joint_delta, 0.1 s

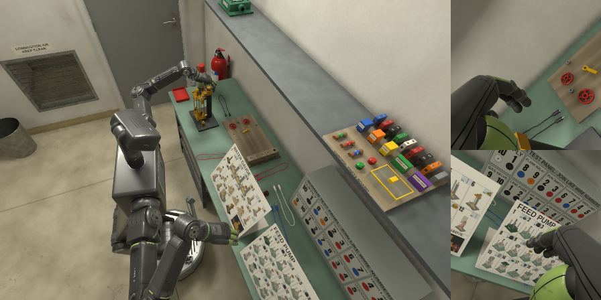R joints 30 94 15 137 -81 93 -132, 304 -314 1205, -1 0 -100, 100 1 -1, 96, tips 15 -12 123, 21 106 124, 4 106 125, -13 107 122, -28 104 102. L joints 111 101 -85 99 81 -75 2, 384 586 1160, 7 12 -99, -99 -12 -8, 66, tips 15 -6 124, 24 -87 125, 7 -87 125, -10 -40 66, -21 -39 60. Torso joints 471. Base. Camera 240 -582 2114, 14 59 -80, 98 -19 4

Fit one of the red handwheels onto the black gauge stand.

Rt500500500 L484465502516438478633500t500500500i500500500m500500500r500500500l500500500 B500500500
